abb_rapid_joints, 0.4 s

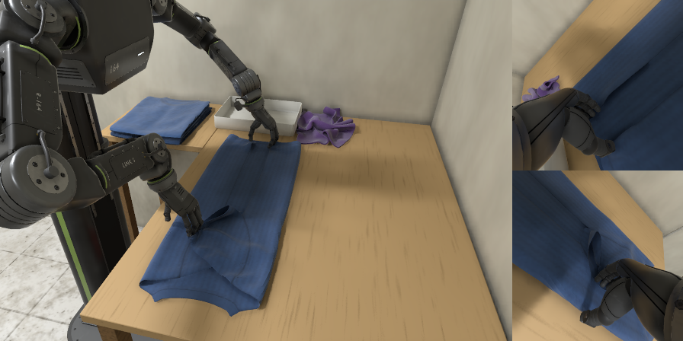R joints 44 53 -103 132 10 -77 96, 279 -149 30, -24 0 -97, 97 -1 -24, 53, tips 12 7 104, 18 72 106, 3 72 105, -11 72 102, -23 74 91. L joints 6 66 -44 116 31 -56 52, 372 299 29, -24 0 -97, -97 1 24, 52, tips 12 -7 104, 18 -72 105, 3 -72 105, -11 -72 102, -23 -75 92. Torso joints 814. Base. Camera 611 -768 612, -19 82 -54, 97 23 0
T_ROB_R: MoveAbsJ [43.7,52.9,-103.0,131.9,10.3,-77.2,95.8], vmax, fine, tool0;
T_ROB_R: g_MoveTo 52.6;
T_ROB_R: Set_thumb [12.4,6.9,104.5];
T_ROB_R: Set_index [17.5,72.3,105.7];
T_ROB_R: Set_middle [3.0,71.8,105.0];
T_ROB_R: Set_ring [-10.8,72.0,102.3];
T_ROB_R: Set_little [-22.8,74.0,91.5];
T_ROB_L: MoveAbsJ [6.3,65.7,-43.7,116.0,31.2,-55.7,51.7], vmax, fine, tool0;
T_ROB_L: g_MoveTo 52.3;
T_ROB_L: Set_thumb [12.4,-6.8,104.4];
T_ROB_L: Set_index [17.8,-71.6,105.3];
T_ROB_L: Set_middle [3.1,-71.7,105.4];
T_ROB_L: Set_ring [-10.5,-72.2,102.3];
T_ROB_L: Set_little [-23.4,-74.5,91.9];
Set_torso [813.7];
Set_base [0.0,0.0,0.0];

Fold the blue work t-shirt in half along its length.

T_ROB_R: MoveAbsJ [42.3,53.1,-103.6,132.9,8.3,-78.2,96.6], vmax, fine, tool0;
T_ROB_R: Set_thumb [12.5,6.8,104.5];
T_ROB_R: Set_index [17.5,72.2,105.7];
T_ROB_R: Set_middle [3.1,72.1,105.7];
T_ROB_R: Set_ring [-10.8,72.2,102.4];
T_ROB_R: Set_little [-23.5,73.5,91.9];
T_ROB_L: MoveAbsJ [5.2,66.6,-43.6,116.9,30.5,-55.3,52.8], vmax, fine, tool0;
T_ROB_L: g_MoveTo 52.4;
T_ROB_L: Set_thumb [12.5,-6.6,104.4];
T_ROB_L: Set_index [17.8,-71.7,105.3];
T_ROB_L: Set_middle [3.2,-71.8,105.4];
T_ROB_L: Set_ring [-10.5,-72.1,102.3];
T_ROB_L: Set_little [-23.4,-74.5,92.0];
Set_base [0.1,0.0,0.0];
